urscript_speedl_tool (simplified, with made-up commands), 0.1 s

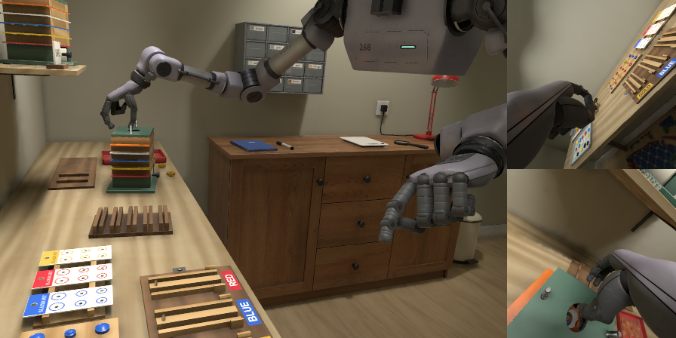R -398 204 1223, 2 100 -2, -99 1 -16, 41, tips 15 18 124, 23 75 126, 5 75 125, -11 40 66, -27 38 59. L 231 211 457, -17 85 -49, 88 36 32, 0, tips 32 -78 94, 26 -110 121, 5 -40 64, -11 -38 59, -27 -36 54. Base. Camera 396, 1 26 97, 100 -5 0

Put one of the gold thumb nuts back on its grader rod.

right: speedl(in_tool([0.002, -0.003, -0.111, 0.00, 0.00, 0.00]), a=5)
right: rq_move(145)
right: set_thumb([0.000, 0.000, 0.000])
right: set_index([0.000, 0.000, 0.000])
right: set_middle([0.000, 0.000, 0.000])
right: set_ring([0.000, 0.000, 0.000])
right: set_little([0.000, 0.000, 0.000])
left: speedl(in_tool([0.000, 0.000, 0.000, 0.00, 0.00, 0.00]), a=5)
left: rq_move(255)
left: set_thumb([0.000, 0.000, 0.000])
left: set_index([0.000, 0.000, 0.000])
left: set_middle([0.000, 0.000, 0.000])
left: set_ring([0.000, 0.000, 0.000])
left: set_little([0.000, 0.000, 0.000])
set_base([0.000, 0.000, 0.00])
